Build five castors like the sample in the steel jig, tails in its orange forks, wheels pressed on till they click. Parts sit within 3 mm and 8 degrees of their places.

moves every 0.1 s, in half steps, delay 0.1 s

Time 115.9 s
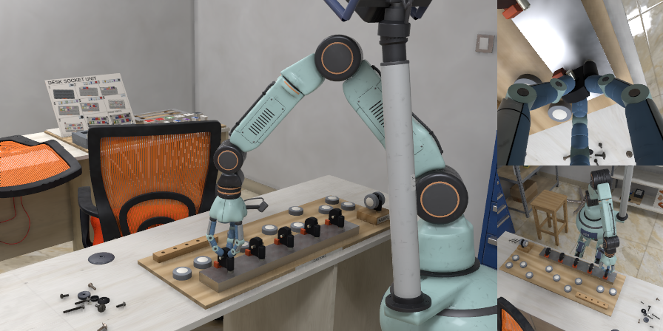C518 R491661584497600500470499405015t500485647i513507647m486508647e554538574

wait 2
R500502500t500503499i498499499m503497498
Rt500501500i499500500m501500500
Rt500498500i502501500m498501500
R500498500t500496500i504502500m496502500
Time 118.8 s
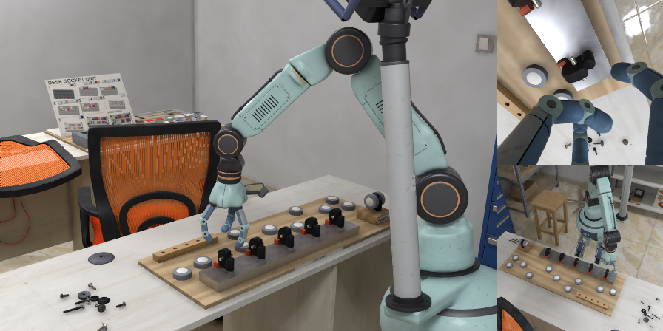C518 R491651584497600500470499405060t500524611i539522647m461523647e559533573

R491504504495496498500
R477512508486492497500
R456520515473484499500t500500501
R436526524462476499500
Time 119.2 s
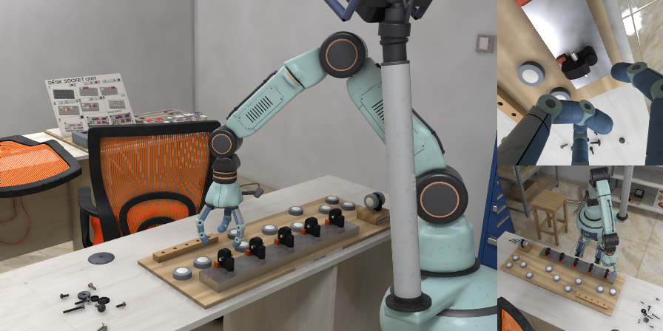C518 R487652585498600492474492404060t500524610i539522647m461523647e556536575

R419532529452470501500
R411536530445468504500t500500502
R421546528449472507500
R436556524458478508500t500500503
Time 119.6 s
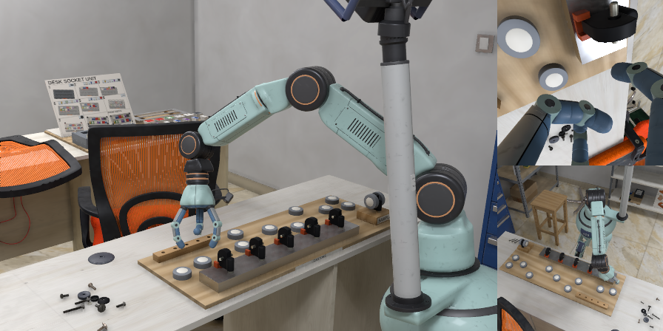C518 R470659590504591458496458409060t500524612i539523647m461523647e540557587

R456562515471486508500
R475560507483492505500
R486544504491496504500
R493528503495498502500t500500498
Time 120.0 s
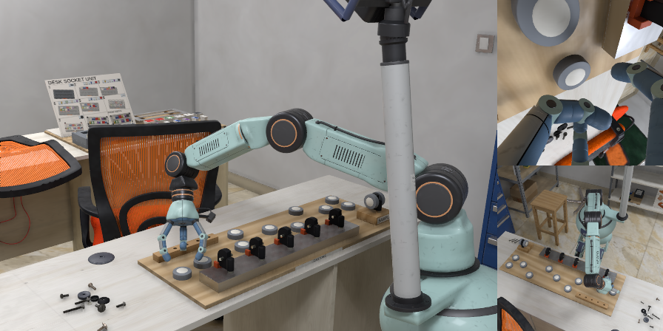C518 R462671593506581442507441419060t500524615i539523647m461523647e530585595

hold
R499504498t500500498
hold
R500500500
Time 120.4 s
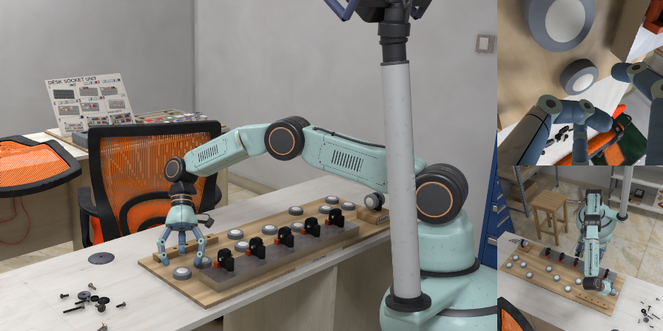C518 R461674593505580440508440420060t500524612i539523647m461523647e529590596

Rt500500501
R500508500
R500516500t500500502
R500524500
R500530500
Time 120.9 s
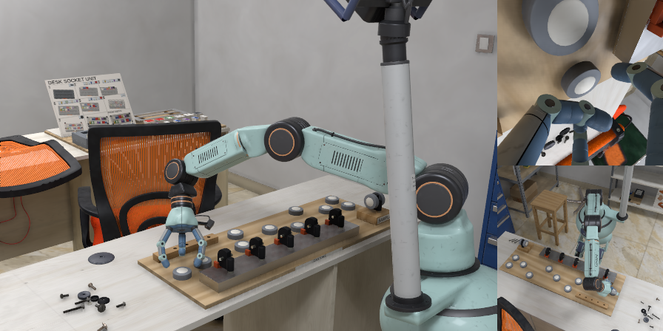C518 R461675593505580440508440420060t500524613i539523647m461523647e529591596

R499526498
R500516500t500500498
Rt500500497
R500502500
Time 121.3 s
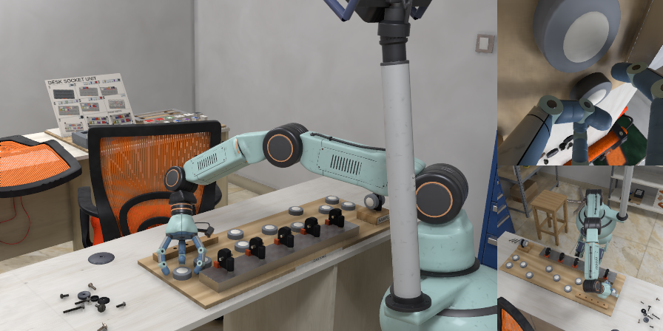C518 R461681593505580440508440420060t500524614i539523647m461523647e528595596

hold
hold
Rt500500501i491494500m508495500
Ri487492500m514492500
Rt500500502i487492500m514492500
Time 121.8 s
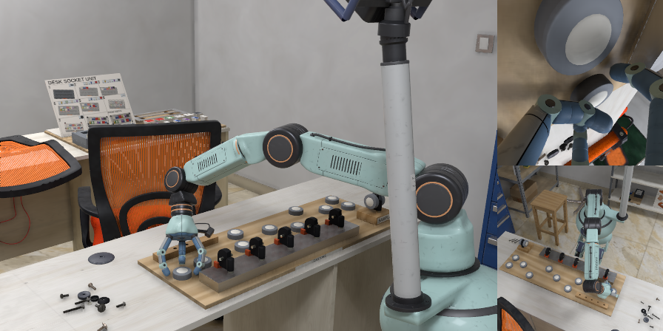C518 R461681593505580440508440420055t500524612i535520647m464521647e528595596

Ri487493499m513492499
Rt500499502i486493499m514493499
Ri484493498m516493498
Rm516494497
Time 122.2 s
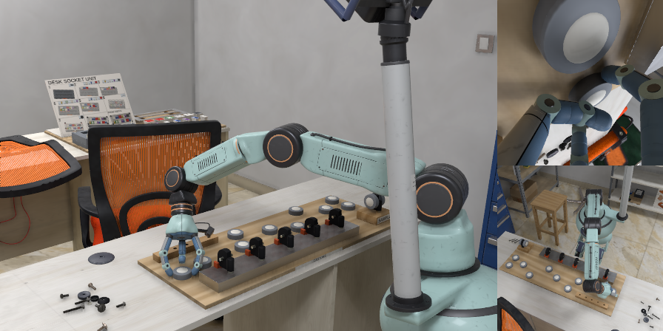C518 R461680593505580440508440421045t500524614i530516649m470515649e528595596

hold
Rm515495496
hold
hold
hold
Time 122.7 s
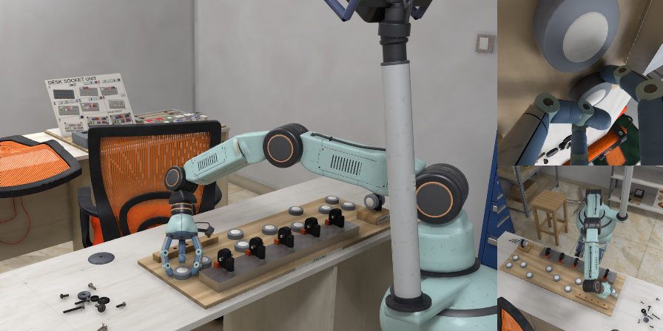C518 R461680593505580440508440421044t500523615i530516650m471515649e528595596

R500500500
R502490499502502499500
R505476496508504494500
R508462492518506486500
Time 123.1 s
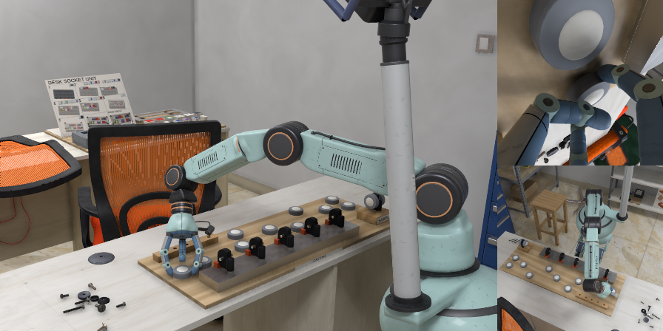C518 R461679593505581441507441420042t500524614i529513650m471513649e529593596

R514454487531512476500
R522450481543518468500
R526454475551522462500
R530462474559526461500
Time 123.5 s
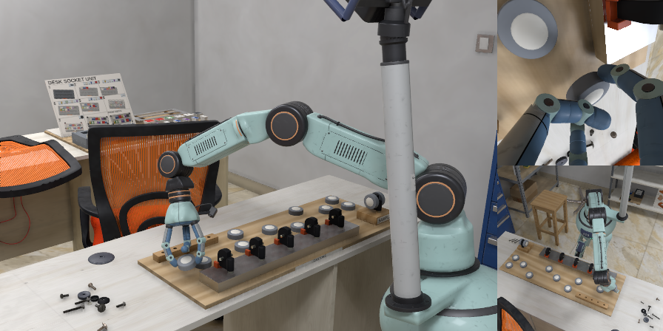C518 R465669590517591462488463408042t500523614i529512650m471512649e529579589

R530472474565528463500
R530478474566528467500
R530484474568526470500
R530490474569526474500
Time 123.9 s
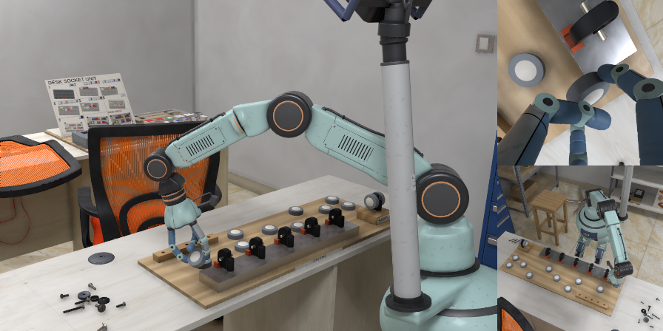C518 R473663586537593500464515408042t500524614i529512650m471512649e528570575

R531492471573526477500
R530492474573522481500
R529492476568518486500
R524494479557514490500
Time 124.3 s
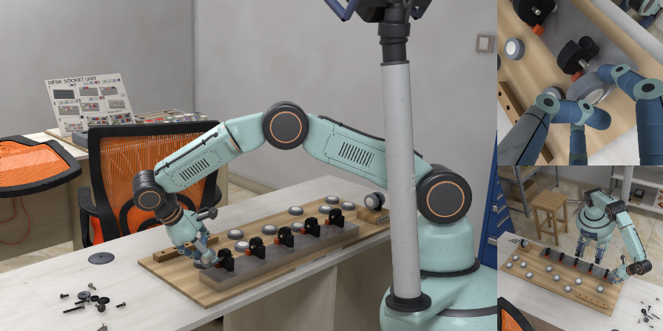C518 R480661581553576538455563437042t500523614i529512650m471512649e524573561

R518496486541510493500
R509498492526506495500
R505500496
R502502499504500498500
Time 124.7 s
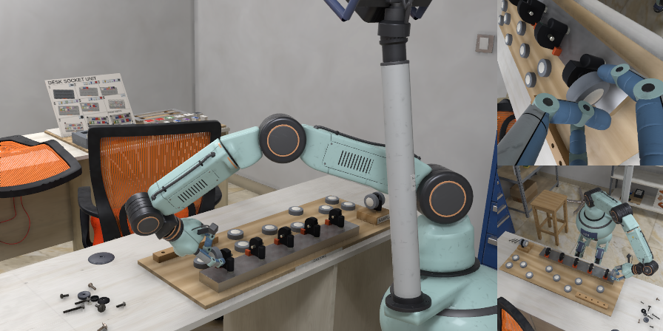C518 R483660579559561553454579460042t500523615i529512650m471512649e521579554

hold
R500500500
hold
R503508501
R506516504498498501500
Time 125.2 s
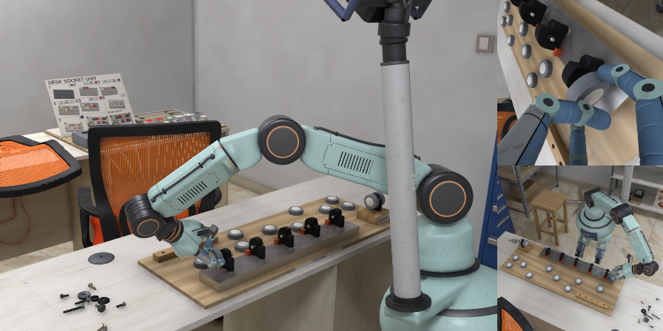C518 R483660579559561553454580460042t500524614i529512650m471512649e521580553

R504514505
R504508505499498503500
R506504504
R507502506
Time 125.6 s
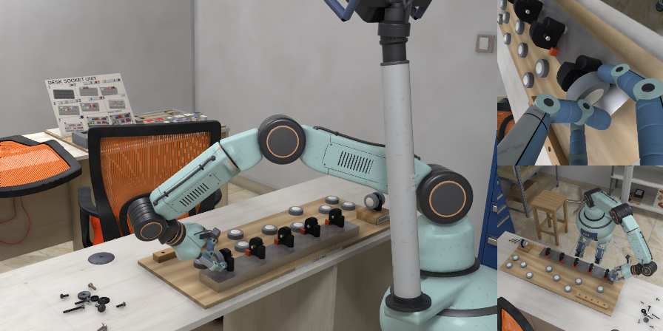C518 R484662580558561553454579459042t500523615i529512650m471512649e521579554

R507502506
R507500506
hold
R501500502
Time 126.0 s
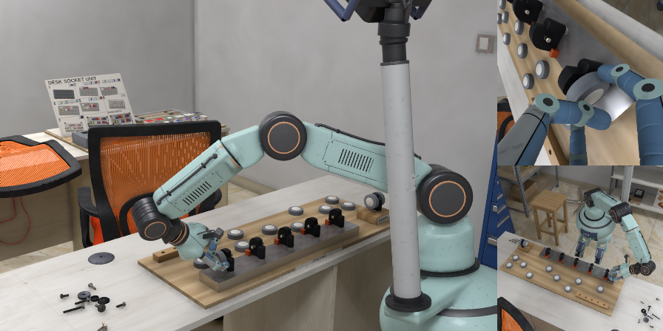C518 R486663581558562554454579459042t500524614i529512650m471512649e522577555

hold
hold
R503500503
R508500508
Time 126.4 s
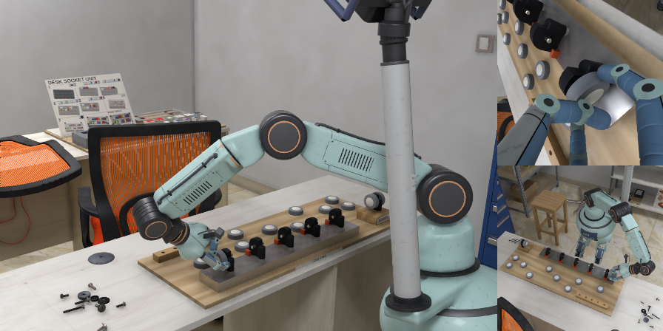C518 R486663581558562553454579459042t500523614i529512650m471512649e522577555

R510500509
R509500507
R508500508
hold
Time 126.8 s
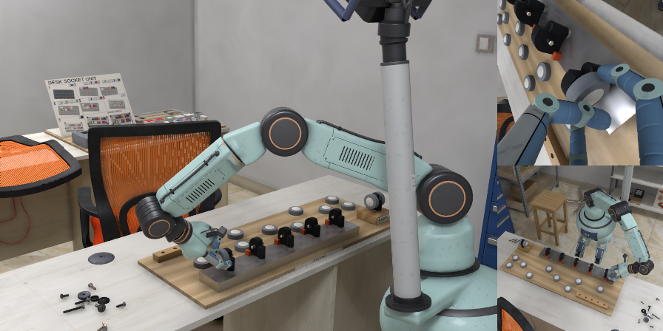C518 R487662582557562554454579459042t500523614i529512649m471512649e523575556

R503502503
R497504499499502498500
R494504496
R493502494500502500500
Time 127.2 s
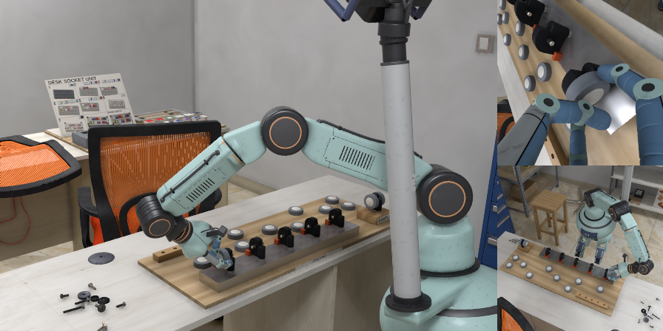C518 R487662582558562553454578459042t500524614i530512649m471512649e523576556

R498500496500502500500
R503500501
hold
hold
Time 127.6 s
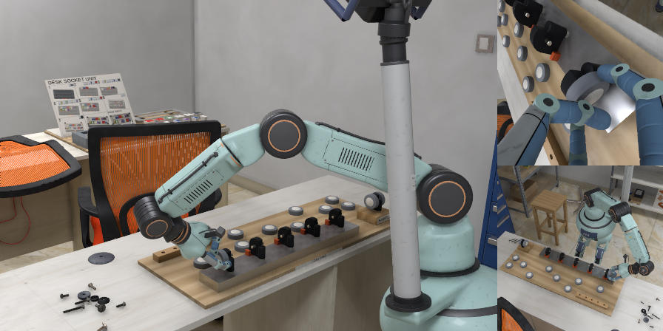C518 R487663582559562552454579459042t500523615i529512649m471512649e522577556

hold
Ri514508500m486508500
Ri516509500m484509500
Ri516509500m484509500
Ri508506498m491506498
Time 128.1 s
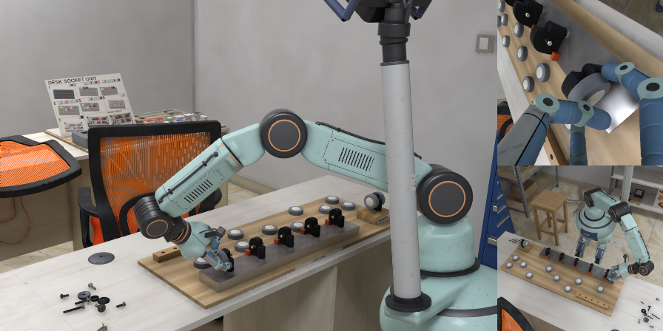C518 R487663582559562552454579459054t500524614i537517650m464517649e522577556

Ri499503498m501503498
Ri495501498m504501498
Rt500501497m505500499
Rt500501496i497500499
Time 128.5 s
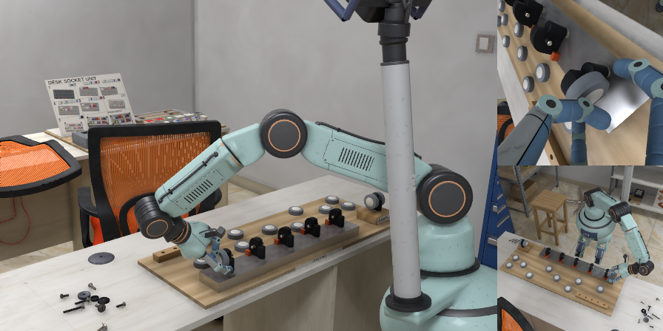C518 R487663582559562552454579459063t500523615i542522648m458522647e522577556

hold
hold
R500494500
R500486500
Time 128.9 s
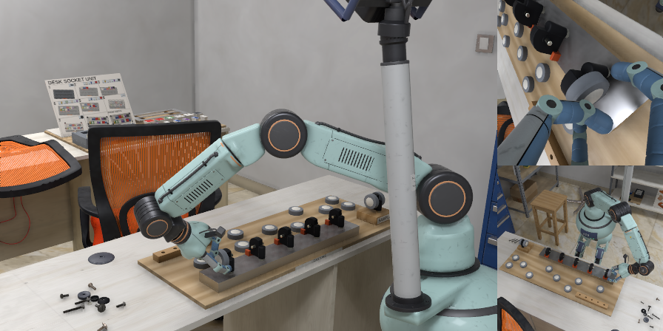C518 R487663582559562552454579459060t500524611i539522647m461522647e522577556

R500476500t500499501
R499468503496500502500
R496462511487498506500t500500502
R495462518476496510500
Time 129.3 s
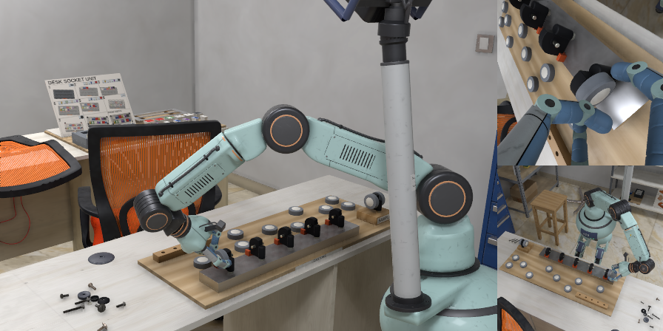C518 R487658582558563552453578458060t500524611i539522647m461522647e524573556

R491466526462494517500t500500502
R487472534451492523500t500500502
R486480543443490529500
R485486546438488533500t500500498
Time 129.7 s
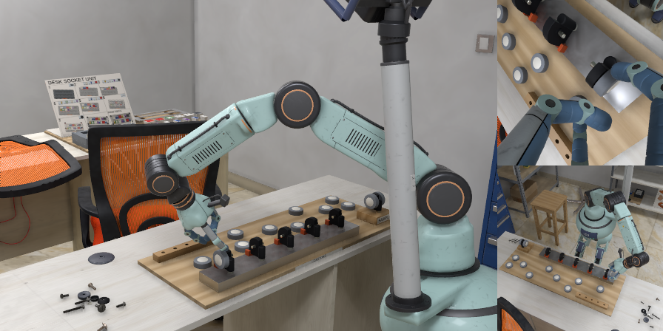C518 R484651588545584531447553434060t500524614i539522647m461522647e534556568

R485492546437486536500
R485496546440484537500
R487504545445486539500
R489516544448486540500
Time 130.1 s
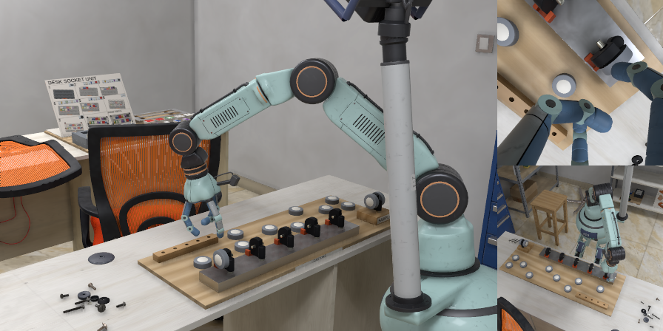C518 R481650596522598497447509416060t500524612i539522647m461522647e542550579

R488532538455488537500
R488550533460490533500t500500501
R491566530465490530500t500500502
R492574527471492528500
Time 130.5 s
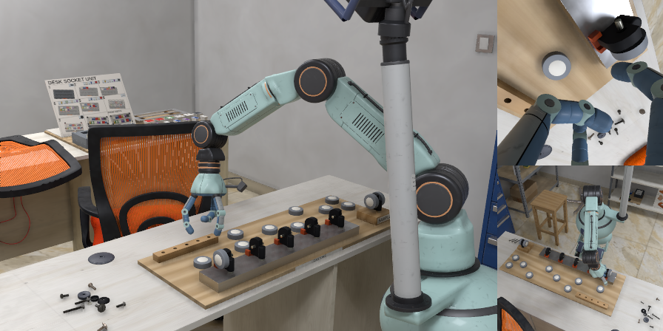C518 R477656603497593464459466415060t500524612i539522647m461522647e545554592

R494572520475494524500t500500502
R496560515480496520500
R498544510485498515500t500500498
R499528507491498510500
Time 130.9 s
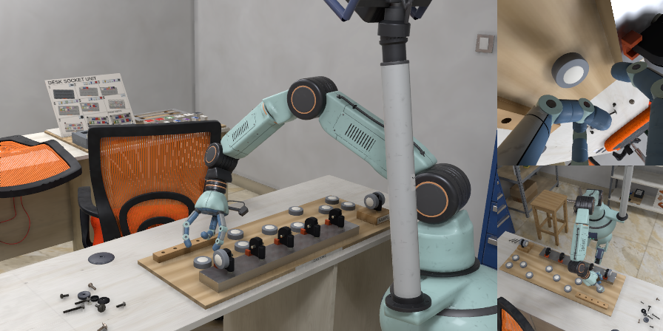C518 R475670608483583447472444422060t500524614i539522647m461522647e543567603

hold
hold
hold
hold
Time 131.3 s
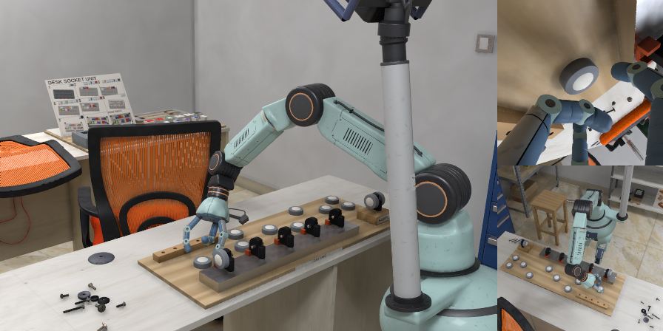C518 R475674609480580443475440424060t500524612i539522647m461522647e543570605

R500508500t500500501
R500518500t500500502
R500526500
R502528499t500500502
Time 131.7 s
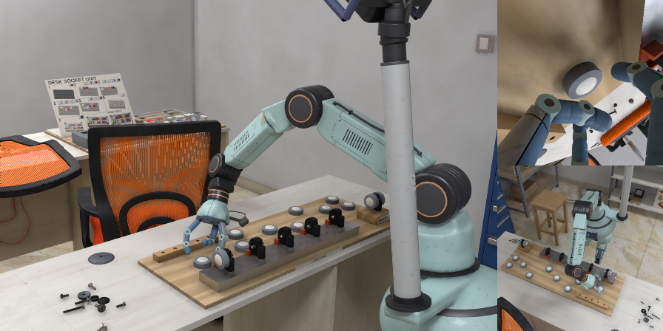C518 R475676609480580443475440424060t500524613i539522647m461522647e542572605

R502524499
R500516500t500500498
R500508500t500500497
hold
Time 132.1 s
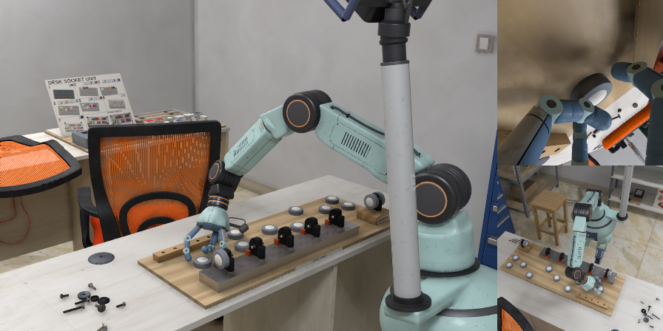C518 R475681609480580443475440424060t500524613i539522647m461522647e541575606

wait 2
Ri492496500m510495500
Rt500500501i486492500m514492500
Ri486492500m514492500
Rt500500502i487492499m513493499
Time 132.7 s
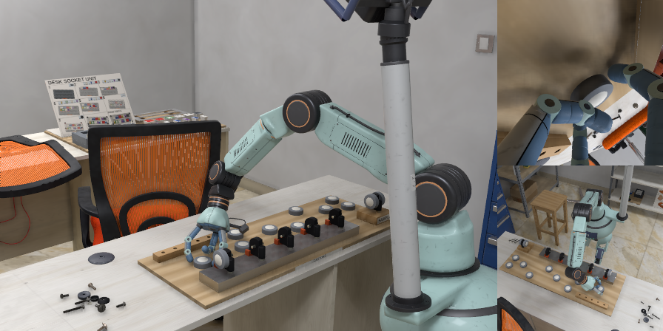C518 R475681609480580443475440424050t500524612i533519647m468518647e541575606

Rt500500502i486492498m515493498
Ri484493498m516493498
hold
Rm515495497
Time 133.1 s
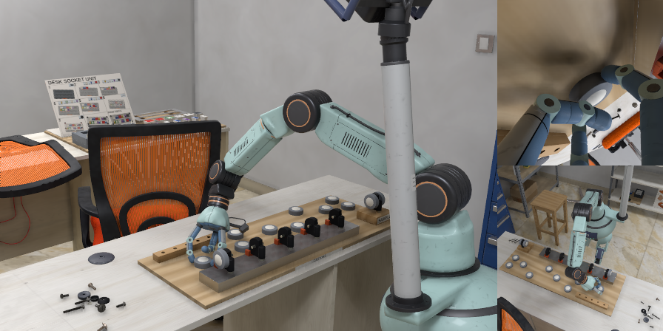C518 R475680609480580443475440424045t500524614i531516649m471515649e541575606

Ri484494496m515495496
hold
hold
hold
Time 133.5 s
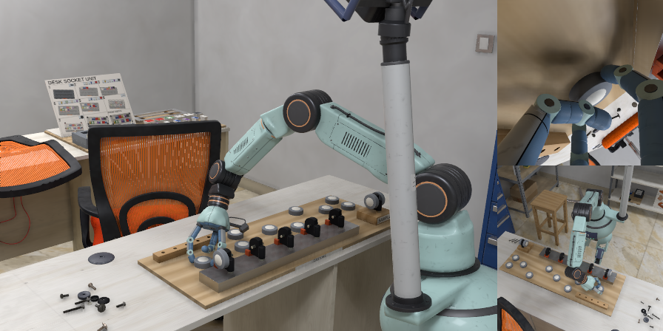C518 R475680609480580443475440424045t500524614i530516650m471515650e541575606

R500500500
R500492500501500497500
R503476497506502493500
R510458493512504488500
R519442489525506476500
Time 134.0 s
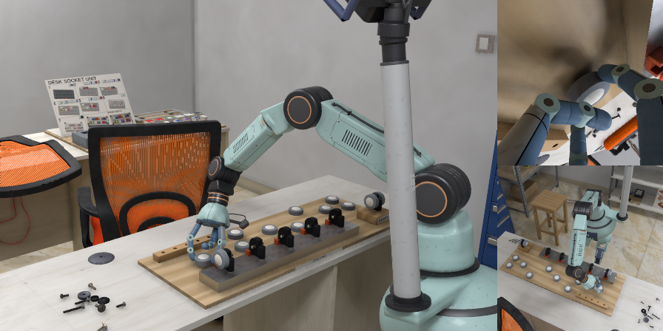C518 R476677609482582446472443423043t500524614i530513649m471513650e542572605

R526436484533508466500
R532438479543512459500
R538450477550514454500
R540466476556516454500
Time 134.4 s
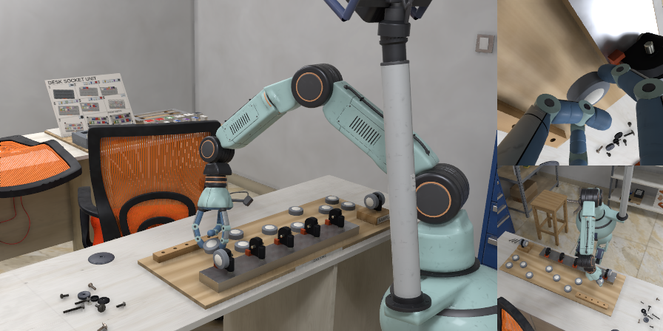C518 R483664606502596471455475414043t500524614i530513649m471513650e545556594

R540480476559516455500
R539490474560516457500
R540498476563516459500
R538502477564514461500
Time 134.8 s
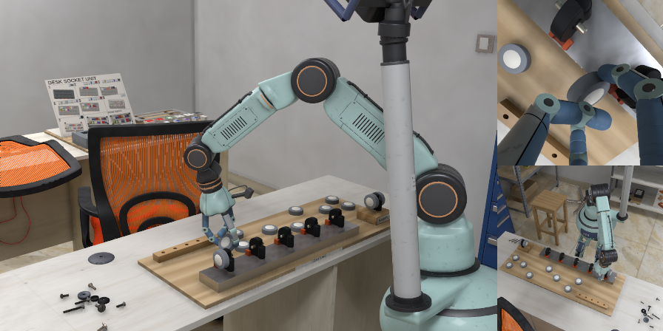C518 R492660601532594510444528422043t500524614i530513649m471513650e542551580

R538502477565512463500
R535502480557510471500
R530500485549508477500
R521500489534504483500
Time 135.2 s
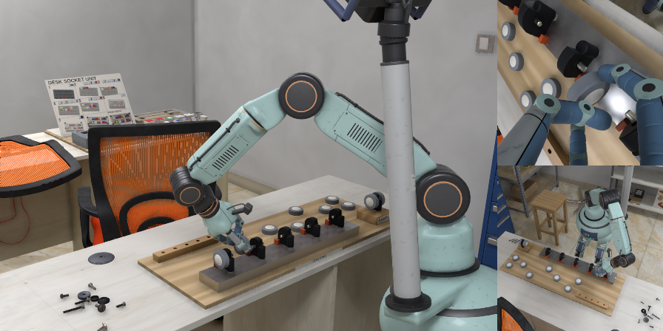C518 R501660598554572544449570449043t500524614i530513649m471513650e533558569

R512502493523502488500
R507500497513502494500
hold
R500500500
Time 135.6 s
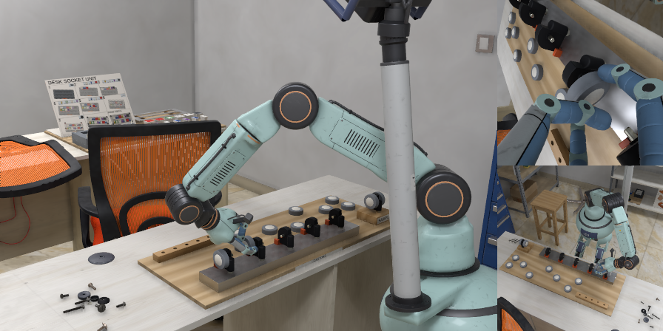C518 R504660597560560553454580461043t500524614i530513649m471513650e530563565

hold
R500502500
R503508501
R503516503497498499500
R504514505
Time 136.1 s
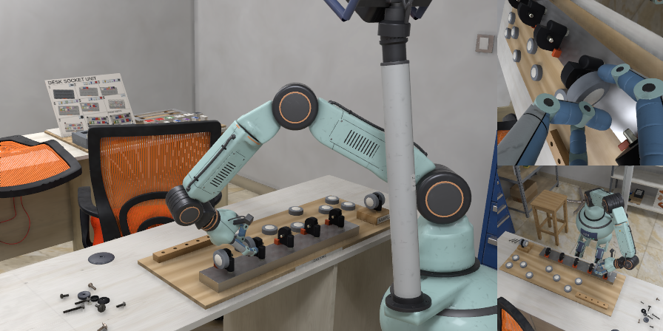C518 R504661597560560553454580461043t500524614i530513649m471513650e529563565

R504508505
R506504504
R507502506
R508500508
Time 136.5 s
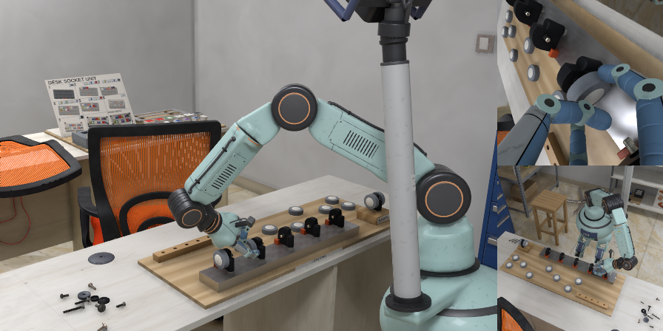C518 R505663598560561552454580460043t500524614i530513649m471513650e529564566

R507500506
R503500503
hold
hold
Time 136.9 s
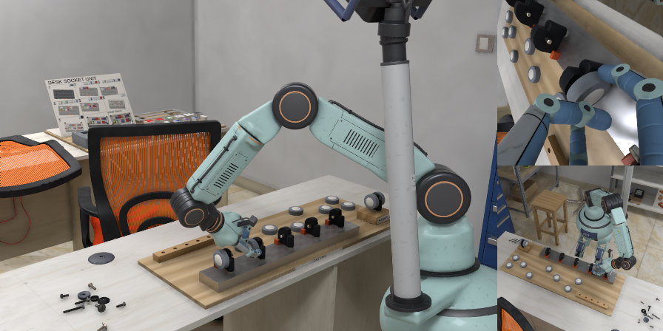C518 R506663599560561552454579460043t500524614i530513649m471513650e530563567

hold
R504500505
R509500507
R509500507
R508500508
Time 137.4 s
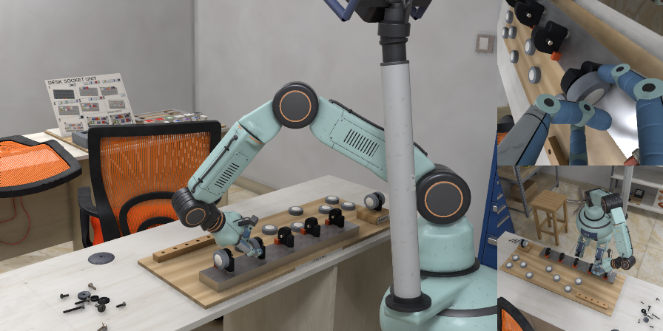C518 R507663600560561552454579460043t500524614i530513649m471513650e530563567

R508500508
R507502506
R503502503500500500500
R497502499
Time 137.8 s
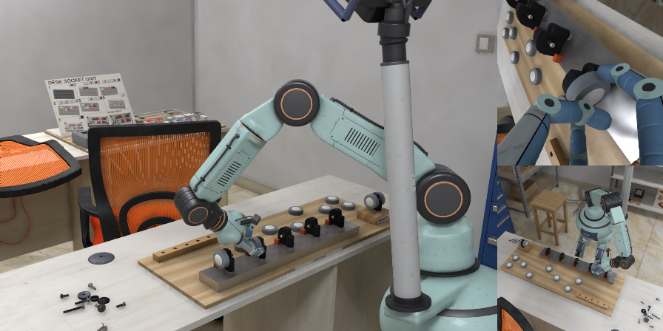C518 R508662601559561553454579460042t500524614i530512649m472512649e531562568

R494504496
R493502494
R497500497
R503500501
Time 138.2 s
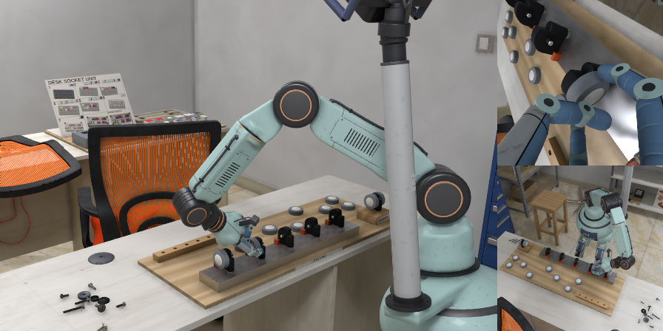C518 R507663600559561553454579460042t500524614i530512649m471512649e530563567

hold
hold
hold
Ri514508500m486508500
Ri516509500m484509500
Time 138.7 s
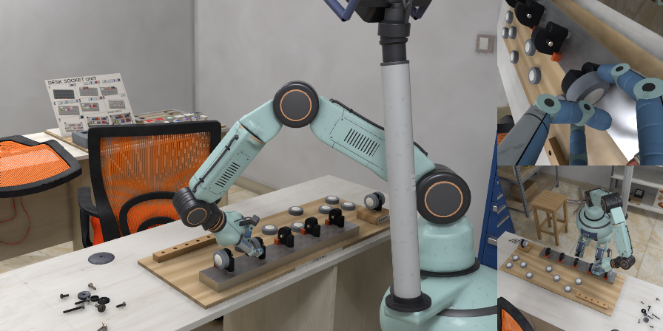C518 R507663600560561553454579460042t500524614i530512649m471512649e530563567

Ri516509500m484509500
Ri508506498m491506498
Ri499503498m501502498
Ri495501498m504501498
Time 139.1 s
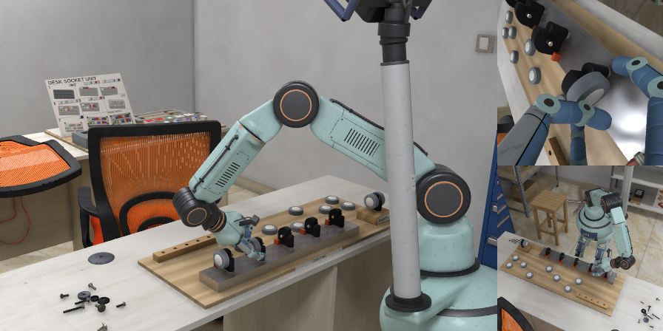C518 R507663600559561553454579460066t500524614i545521649m456521649e530563567

Rm505500499
Rt500500496i497500499m503500499
hold
Rt500500496
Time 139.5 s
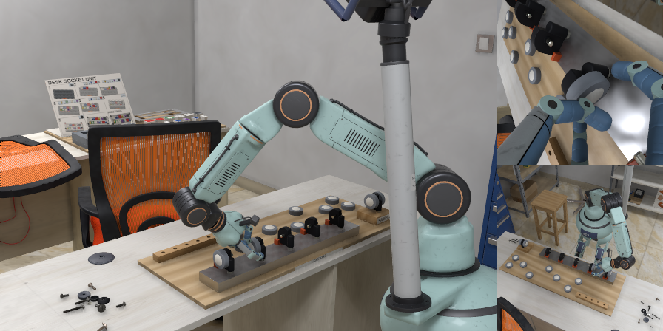C518 R507663600560561553454579460060t500524612i540522647m461522647e530563567

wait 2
R500494500
R500484500
R500470500t500500501
R499458503
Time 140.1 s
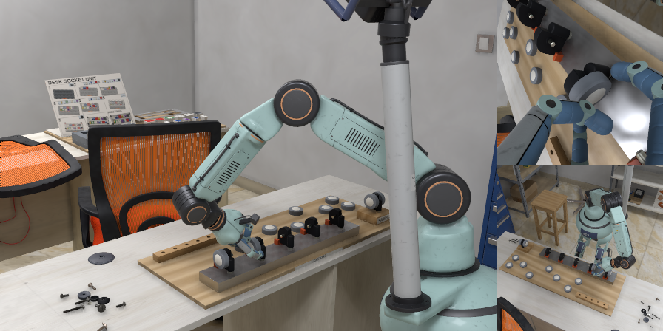C518 R507661600559561553454579460060t500524610i539522647m461522647e531561567

R498450512494500507500t500500501
R497448523487500515500t500500502
R496456545477500527500
R492468567465500539500t500500502
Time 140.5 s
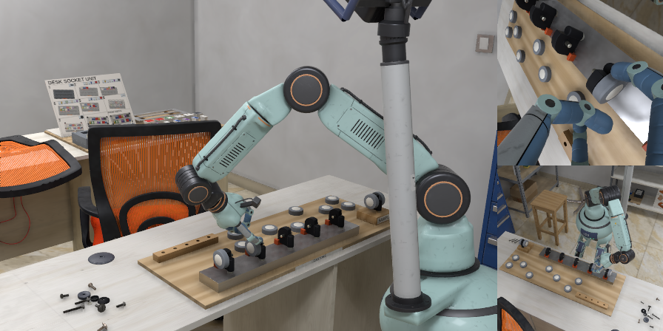C518 R507651603556566550450575456060t500524611i539522647m461522647e537553569

R492482582455500548500t500500502
R491492594450500555500t500500502
R490496596449500557500
R490498598449500559500
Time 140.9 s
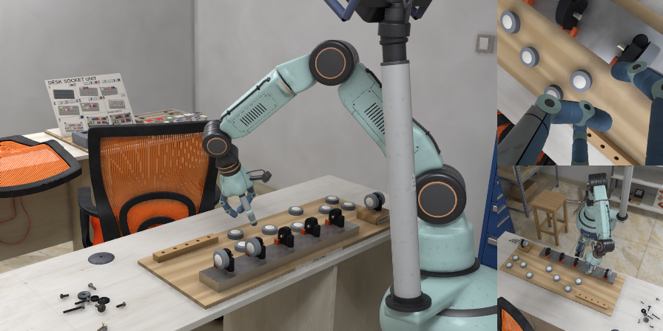C518 R504647619528593524431537438060t500524614i539522647m461522647e554540581

R492508593454502555500t500500498
R491520589457502551500
R492540571463500545500
R493558560468500538500
